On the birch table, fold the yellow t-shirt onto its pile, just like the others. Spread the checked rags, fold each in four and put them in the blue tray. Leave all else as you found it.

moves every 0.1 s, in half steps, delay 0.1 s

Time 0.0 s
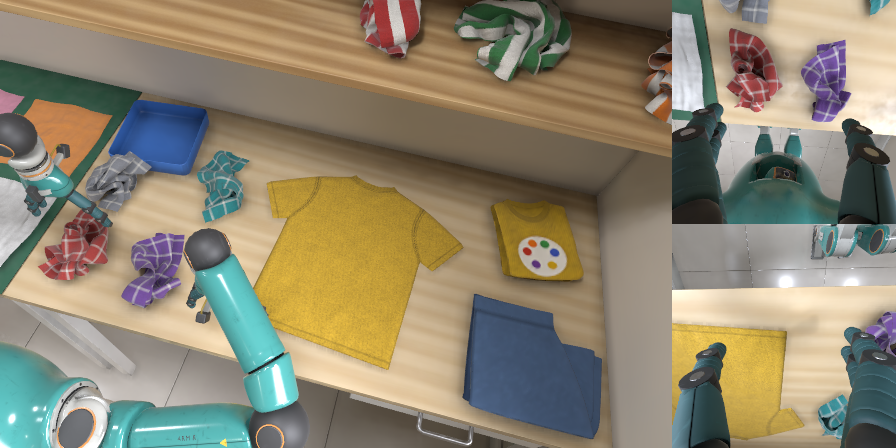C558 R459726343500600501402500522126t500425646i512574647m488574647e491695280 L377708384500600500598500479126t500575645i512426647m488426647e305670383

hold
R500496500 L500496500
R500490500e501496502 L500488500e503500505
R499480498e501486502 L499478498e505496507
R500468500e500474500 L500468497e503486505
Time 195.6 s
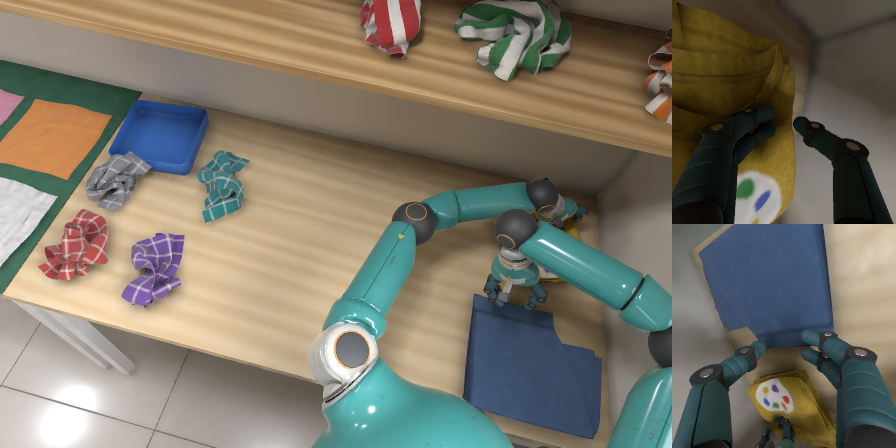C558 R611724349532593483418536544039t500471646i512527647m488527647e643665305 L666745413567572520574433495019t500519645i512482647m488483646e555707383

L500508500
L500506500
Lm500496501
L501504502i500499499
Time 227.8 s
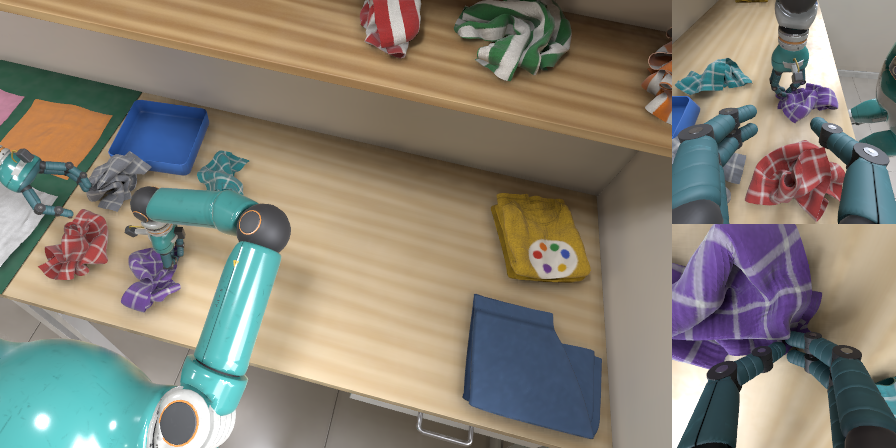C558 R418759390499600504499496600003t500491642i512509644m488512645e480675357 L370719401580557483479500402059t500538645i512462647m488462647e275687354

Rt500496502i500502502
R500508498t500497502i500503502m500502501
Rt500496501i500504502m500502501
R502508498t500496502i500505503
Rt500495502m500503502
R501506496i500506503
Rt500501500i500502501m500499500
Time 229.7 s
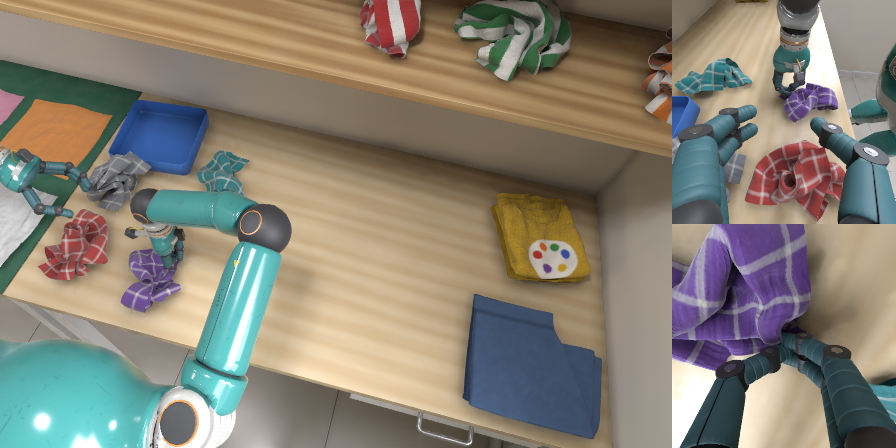C558 R418759389500600504499496600000t500501639i512499642m488503643e481675357 L370719401580557483479500402059t500538645i512462647m488462647e275687354

R500506500m500485493
Ri500488494
Rt500516490
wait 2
R504500497
R506492499m500485492
R511482502t500516489i500487493
R511472502m500484492
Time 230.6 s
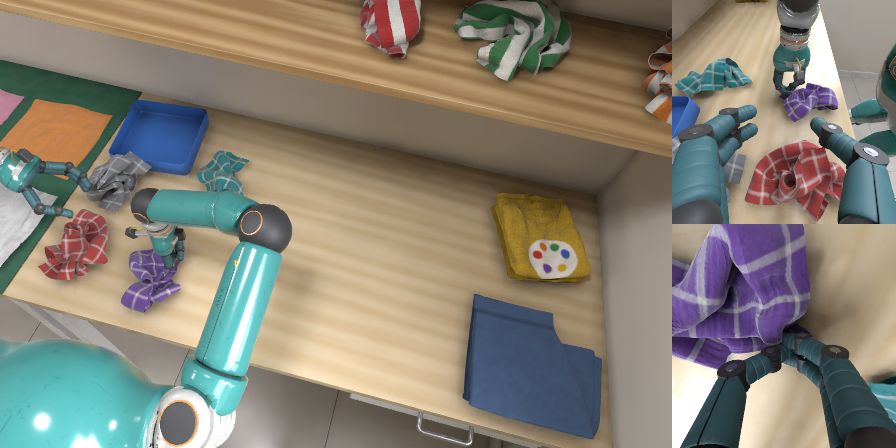C558 R419758389500600503499497600000t500502640i512499642m488502643e482674356 L370719401580557483479500402059t500538645i512462647m488462647e275687354

R511470502
R511472502t500517489
R506484501
hold
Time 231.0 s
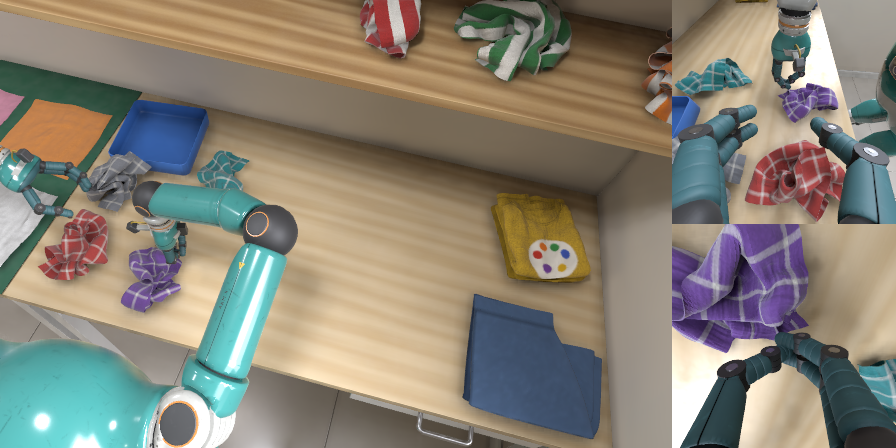C558 R421752390500600503499497600000t500502640i512499642m488502643e484672355 L370719401580557483479500402059t500538645i512462647m488462647e275687354

hold
R498496500t500516489i500488493
R496492499t500507495i500496498m500492496
R496488499t500492502i500508503m500505501
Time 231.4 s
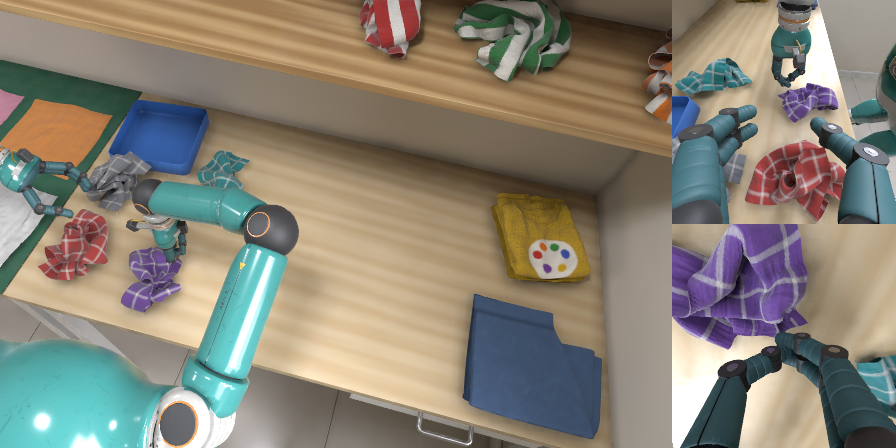C558 R421751389500600503499497600000t500501640i512499642m488502644e484672355 L370719401580557483479500402059t500538645i512462647m488462647e275687354

R494488499t500485504i500514504m500510503
R494486499t500480504i500518504m500515503
R492486500t500485504i500514504m500509503
R490488500t500487502i500513502m500511501
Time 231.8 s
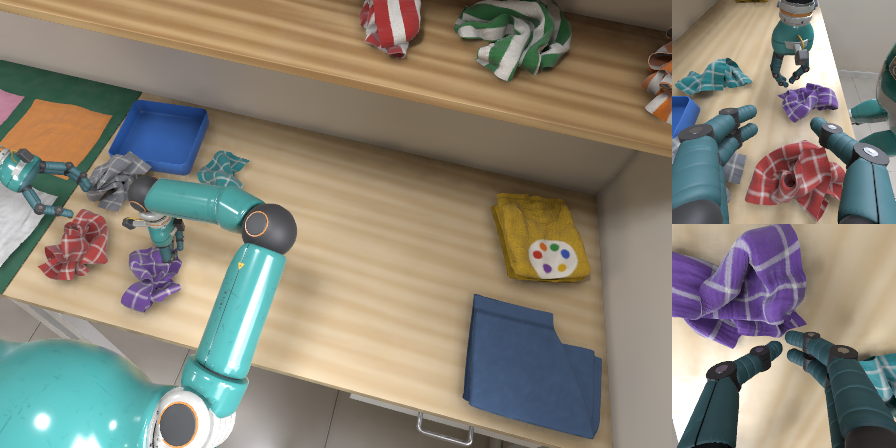C558 R420749389500600503499497600013t500484644i512514647m488514647e483671354 L370719401580557483479500402059t500538645i512462647m488462647e275687354

R487490499t500494501i500506500m500506500
R487492497t500492501i500509500m500509500
R487494497t500496500i500504500m500505500
R487496499t500493500i500507500m500508500
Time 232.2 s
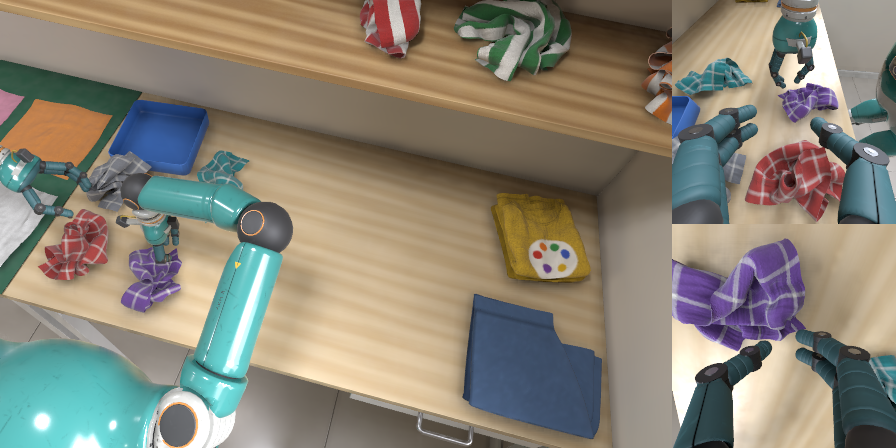C558 R417747389500600503499497600030t500476645i512523647m488523647e481670355 L370719401580557483479500402059t500538645i512462647m488462647e275687354

R483500497500502500500t500496500i500504500m500504500
R481502498500504500500t500493500i500507499m500507499
R479504496500506500500t500497500i500504499m500503499
R481504498498506498500t500495500i500506500m500506500
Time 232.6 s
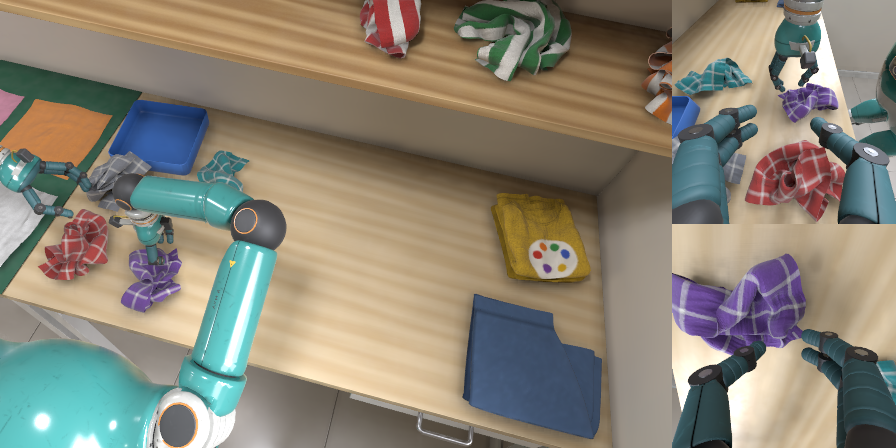C558 R413747388500600503502497600043t500469645i512529646m488529646e478670356 L370719401580557483479500402059t500538645i512462647m488462647e275687354

R485506499498504498500m500504500
R491508498500504500500t500497500
R496510499
R498514498
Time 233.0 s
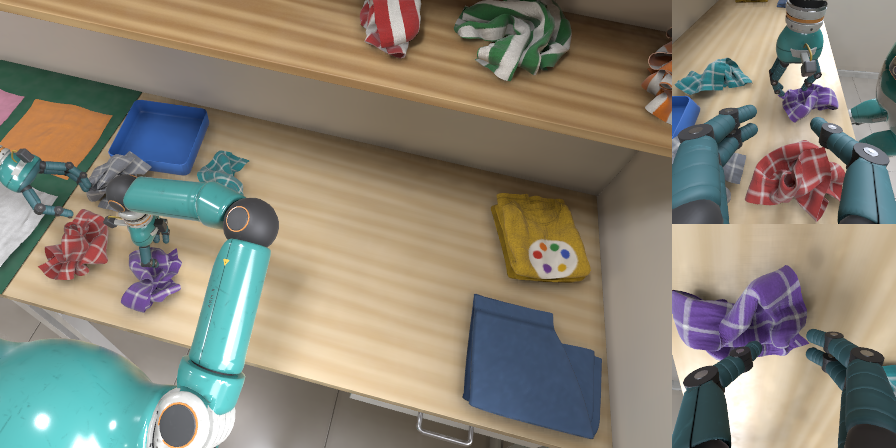C558 R411748388500600503505497600050t500466645i512533647m488533646e475671357 L370719401580557483479500402059t500538645i512462647m488462647e275687354

R498518498
R500520498e496504503
R500522500e496504503
R500520500
